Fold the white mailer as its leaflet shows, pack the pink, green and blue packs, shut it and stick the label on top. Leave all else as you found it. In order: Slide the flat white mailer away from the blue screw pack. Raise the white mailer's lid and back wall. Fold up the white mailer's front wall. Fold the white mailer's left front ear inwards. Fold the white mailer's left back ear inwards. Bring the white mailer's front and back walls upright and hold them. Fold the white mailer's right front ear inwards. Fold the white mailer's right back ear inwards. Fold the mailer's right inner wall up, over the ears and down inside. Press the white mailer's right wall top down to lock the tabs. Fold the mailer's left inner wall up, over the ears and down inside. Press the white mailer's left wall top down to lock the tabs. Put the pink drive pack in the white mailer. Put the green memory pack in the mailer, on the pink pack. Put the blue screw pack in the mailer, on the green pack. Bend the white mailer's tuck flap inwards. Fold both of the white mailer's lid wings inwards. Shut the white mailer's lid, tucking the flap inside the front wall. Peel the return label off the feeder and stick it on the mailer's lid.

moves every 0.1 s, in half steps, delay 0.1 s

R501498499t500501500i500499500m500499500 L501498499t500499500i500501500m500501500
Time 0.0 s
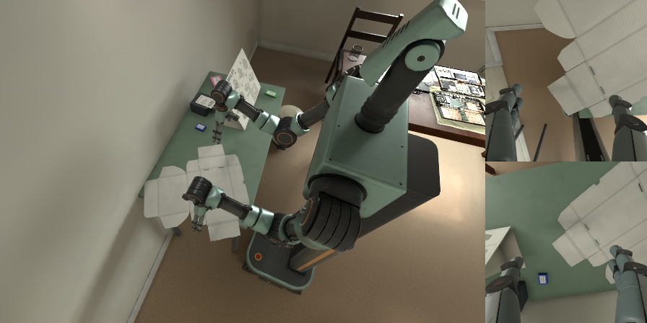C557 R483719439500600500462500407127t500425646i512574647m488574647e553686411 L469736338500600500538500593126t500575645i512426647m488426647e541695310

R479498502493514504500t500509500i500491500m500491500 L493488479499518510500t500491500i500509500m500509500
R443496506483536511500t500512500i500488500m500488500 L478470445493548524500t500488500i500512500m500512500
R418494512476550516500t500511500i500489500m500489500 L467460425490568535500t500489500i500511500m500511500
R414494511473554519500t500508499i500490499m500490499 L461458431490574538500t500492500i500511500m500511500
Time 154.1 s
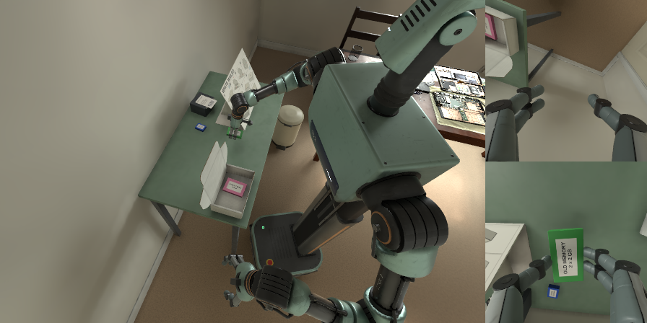C557 R493745455491599511480509403043t500472645i512531646m488532646e575658471 L494693270456588515500517401066t500542646i512459647m488459646e593673247

hold
hold
hold
hold
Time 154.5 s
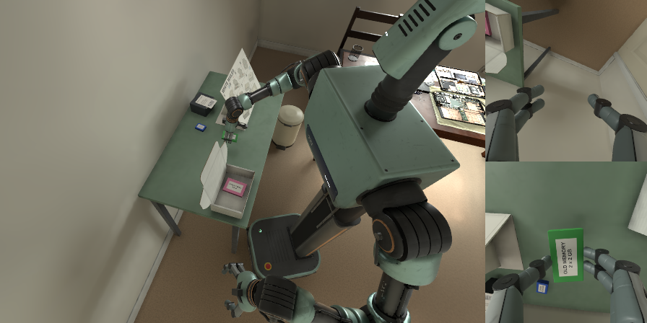C557 R490745452491599510482508402043t500472645i512531646m488532646e567657466 L496691268455588514502516401066t500542646i512459647m488459646e592674243

hold
hold
hold
hold
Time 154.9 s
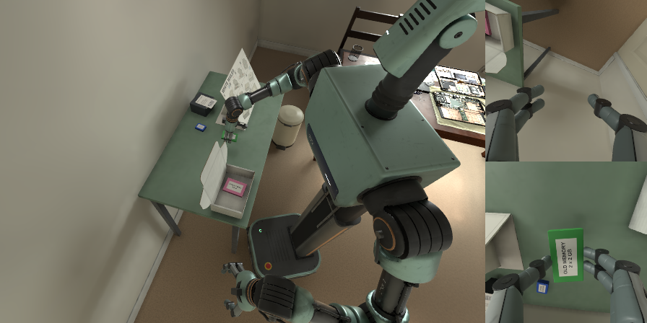C557 R489745451491599510482508402043t500472645i512531646m488532646e566658466 L495691267455588514503517401066t500542646i512459647m488459646e592674244

hold
hold
R538498481496502501500
R572498458492504503500
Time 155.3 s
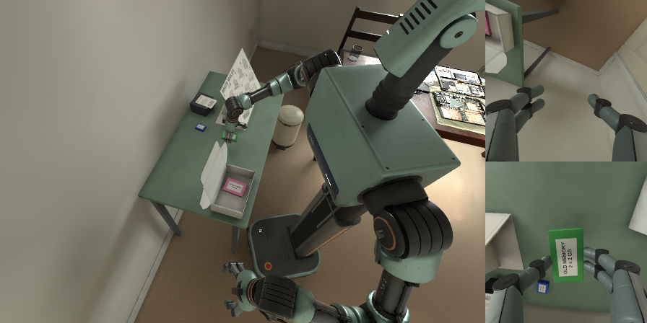C557 R490745451490599510482508402043t500472645i512531646m488532646e566658466 L496691267455588513503516401066t500542646i512459647m488459646e592674243

R592498450489504503500
R589498450489504503500
R579498440489504503500
R557500427489504503500
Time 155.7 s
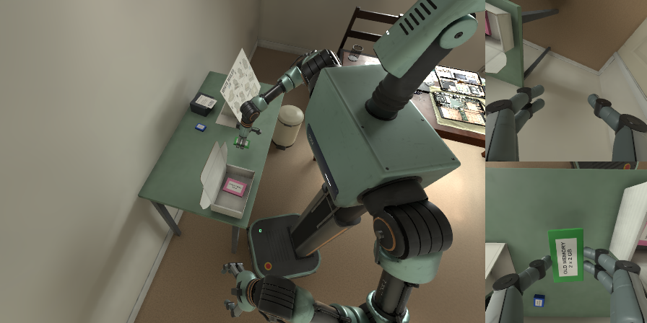C557 R509745440488599503479500402043t500472645i512531646m488532646e575648471 L495691267455588514503517401066t500542646i512459647m488459646e592674243

R528500415489502503500
R499500409490502501500
R481500405493502501500
R475502403494502500500
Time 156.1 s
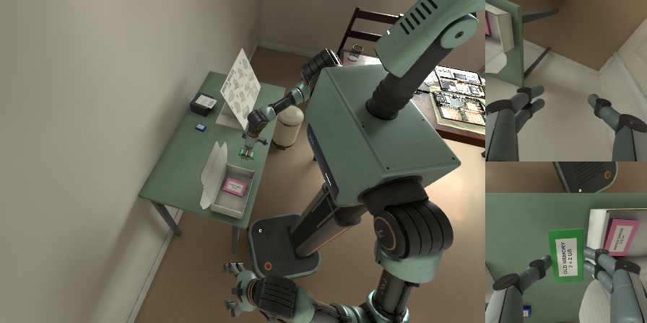C557 R513746422486599495476492403043t500472645i512531646m488532646e587658460 L495691267455588513503516401066t500542646i512459647m488459646e592674243

R472502403493502501500
R472502405493502501500
R472504408494502500500
R471510413496504499500
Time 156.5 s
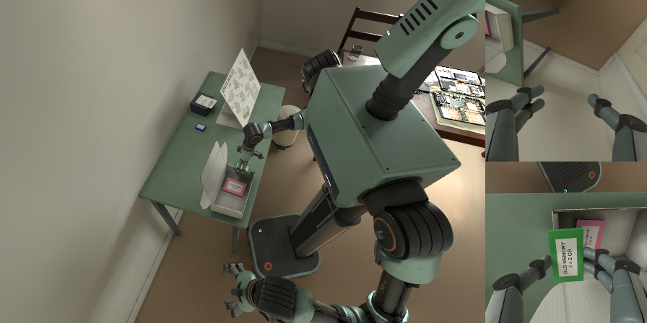C557 R506746401485599491475488404043t500472645i512531646m488532646e591676432 L495691267455588514503517401066t500542646i512459647m488459646e592674243

R471534432503502489500
R473560454508500480500
R480574478510498482500
R490574496507498487500
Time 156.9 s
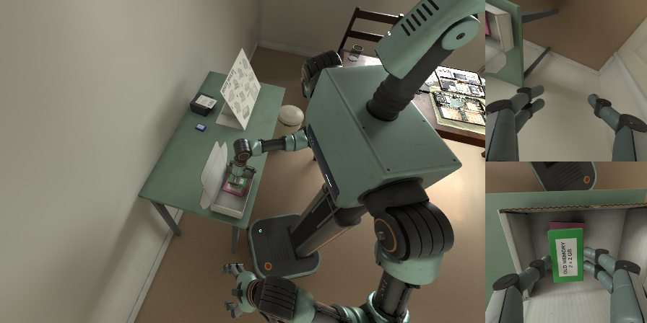C557 R501756388495600494473493404043t500472645i512531646m488532646e583684407 L495691267455588514503517401066t500542646i512459647m488459646e592674243

R499556504
R501536504
R504518501
hold
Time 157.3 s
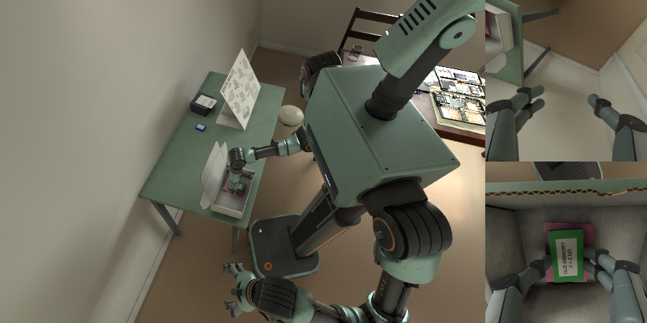C557 R500767388499600496474496404043t500472645i512531646m488532646e576686404 L495691267455588514503517401066t500542646i512459647m488459646e592674243

hold
hold
hold
Rt500509498i500490498m500491498
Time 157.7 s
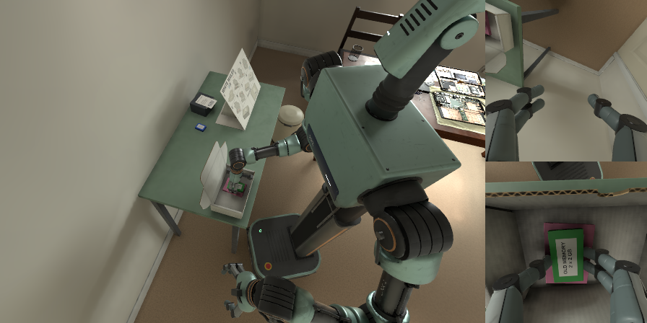C557 R500767388499600496474496404043t500472645i512531646m488532646e576686404 L495691267455588514503517401066t500542646i512459647m488459646e592674243

R501498504
hold
hold
R501500501 L501498501
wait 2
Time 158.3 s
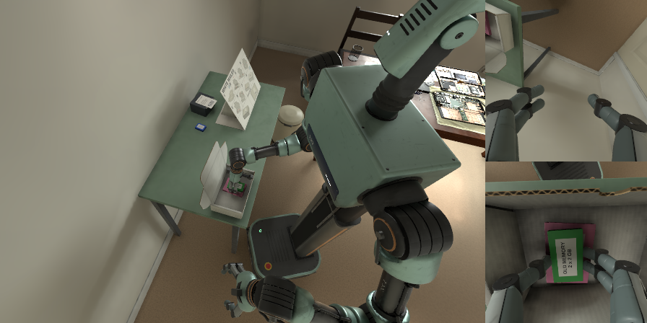C557 R500767388499600496474496404043t500471645i512531646m488531646e575686404 L495691267455588514503517401066t500542646i512459647m488459646e592674243

Rt500505499i500495499m500496499
Rt500500499i500499500m500499500
Rt500498500i500502500m500502500
Rt500497500i500503500m500503500
Rt500497500i500504500m500504500
Rt500492500i500505500m500505500
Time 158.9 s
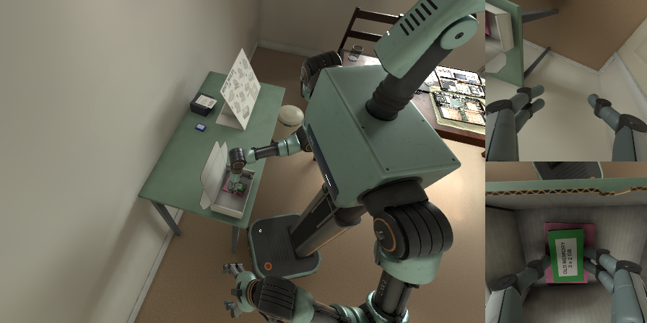C557 R500767388499600497474496404048t500469645i512533646m488534646e575686404 L495691267455588514503517401066t500542646i512459647m488459646e592674243

Ri500503500m500503500
hold
hold
hold
hold
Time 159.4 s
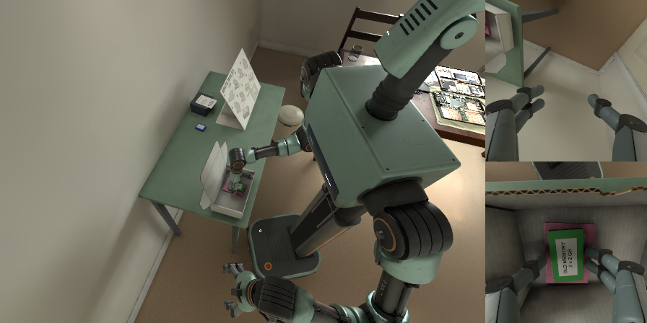C557 R500767388499600496474496404058t500462645i512537646m488537646e575686404 L495691267455588514503517401066t500542646i512459647m488459646e592674243

hold
R501470501i500502500m500501500
R504440501500500503500
R514418503493502513500
R523408511489500523500
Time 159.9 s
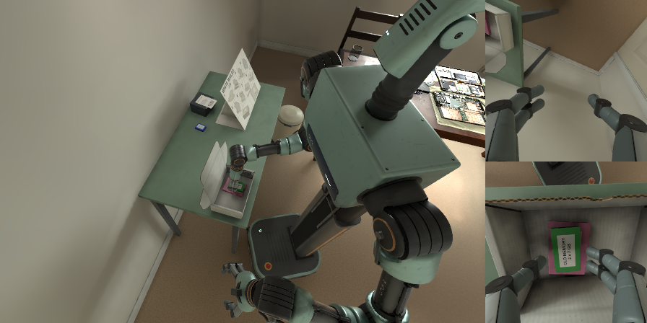C557 R500759388497600496474495404059t500462645i512538646m488537646e578685404 L495691267455588514503517401066t500542646i512459647m488459646e592674243

R522424547496494527500
R515450582504488527500
R508468603511484523500
R504478610516482518500
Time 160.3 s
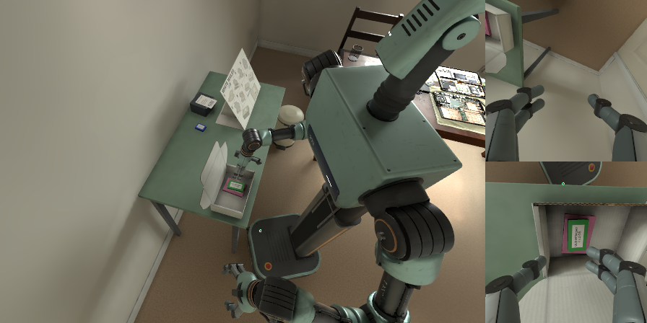C557 R504745400478597494481490402060t500462645i512538646m488538646e591680420 L496691267455588514503517401066t500542646i512459647m488459646e592674243

R501484607519482515500
R502484606519484515500
R502482606519484515500
R499480606520484514500
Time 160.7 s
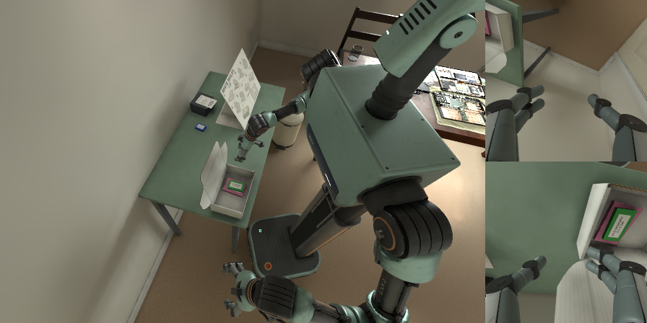C557 R503741424467594504494502400060t500461645i512538646m488538646e591664451 L495691267455588514503517401066t500542646i512459647m488459646e592674243

R484480599525490505500
R465480598532496496500
R440478590541504487500
R428478575544512478500
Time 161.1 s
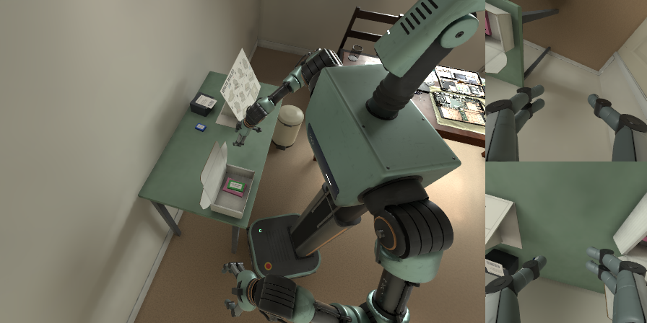C557 R498737446466592520500522402060t500461645i512538646m488538646e580647471 L495691267455588514503516401066t500542646i512459647m488459646e592674243

R423478567541518473500
R423480561532518476500
R418478560515520481500
R421478560497522492500
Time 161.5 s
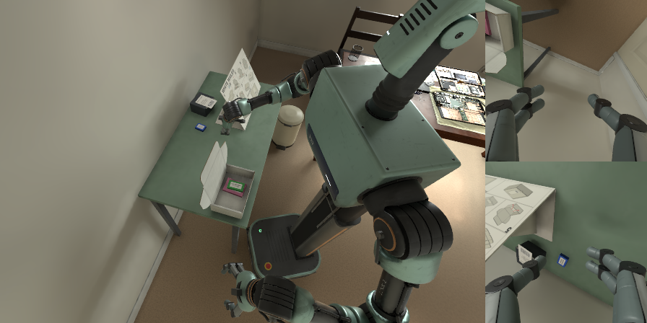C557 R482733461485587546495546411060t500461645i512538646m488538646e567665459 L495691267455588514503517401066t500542646i512459647m488459646e592674243

R423478561482522499500
R428480559472522503500
R428478559468522507500
R430478557466524509500
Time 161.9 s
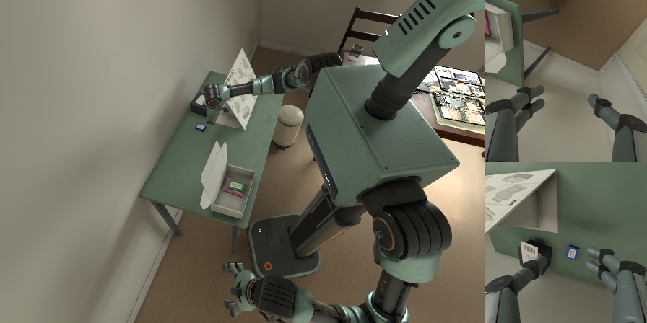C557 R465729474494594534481533407060t500461645i512538646m488538646e549662461 L495691267455588514503516401066t500542646i512459647m488459646e592674243

R428478556466524509500
R428478556468522507500
R440482547473518507500
R455486537479514507500
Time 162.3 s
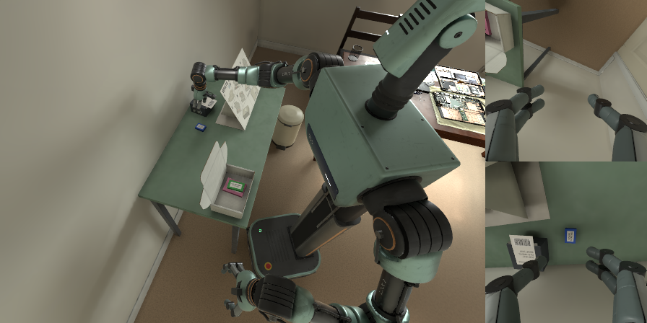C557 R449725485492599511464508407060t500461645i512538646m488538646e533656461 L495691267455588514503516401066t500542646i512459647m488459646e592674243

R478492520489508503500
hold
hold
R506496500501500501500
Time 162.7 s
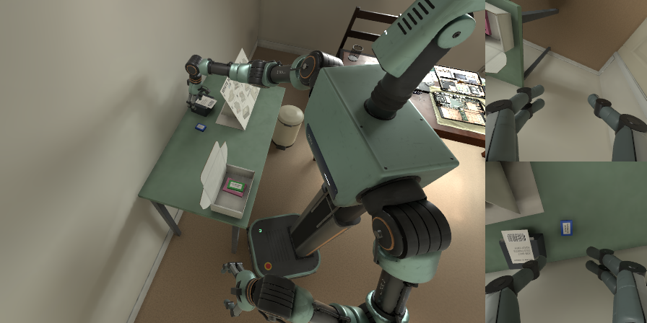C557 R444724489491600504459500409060t500461645i512538646m488538646e523653458 L495691267455588514503516401066t500542646i512459647m488459646e592674243

hold
hold
hold
hold
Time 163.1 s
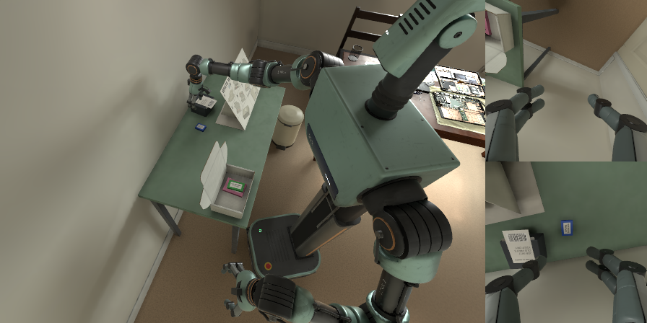C557 R445724489490599504459500409060t500461645i512538646m488538646e524653458 L495691267455588514503516401066t500542646i512459647m488459646e592674243

R503498497
R504496496
R504496496
hold
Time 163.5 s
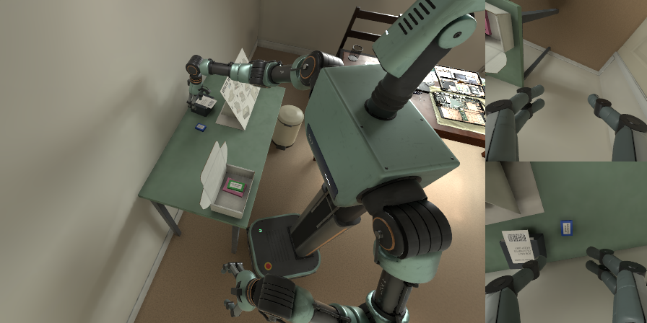C557 R445724488490599504459500409060t500461645i512538646m488538646e524653458 L495691267455588514503516401066t500542646i512459647m488459646e592674243

hold
R501498499
R501504499e497508497 L501506499e499508501
R501516499e497520497 L501518499e499520501
R501530499e499534499 L504530499e497534500
